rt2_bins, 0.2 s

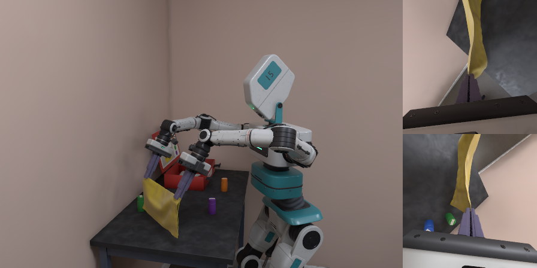R 688 -44 212, 45 23 -86, 82 29 50, 2. L 594 227 212, 49 10 -86, -82 -29 -50, 2. Base. Camera 792 1289 669, -26 -95 -19, -96 26 0

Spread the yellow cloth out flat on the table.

0 128 118 128 128 128 123 253 132 119 128 128 129 123 255 127 128 133
